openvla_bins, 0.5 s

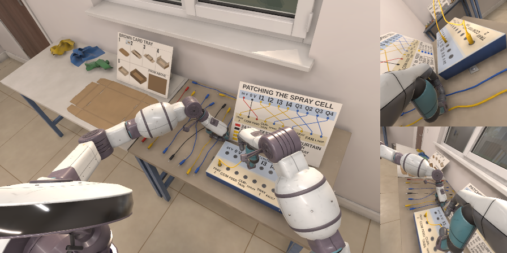R 201 108 947, 0 64 77, -20 -75 63, 19, tips 24 30 133, 25 85 135, 9 54 93. L 147 63 1312, 18 50 85, -93 -20 32, 0, tips 24 -48 134, 28 -66 135, 9 -55 93. Base. Camera 1084, -14 -61 -78

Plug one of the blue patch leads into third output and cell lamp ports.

128 128 128 128 128 128 41 128 128 128 128 128 128 128 128 128 125 118 117 128 128 128 0 128 125 126 129 131 126 128 129 125 128 128 128
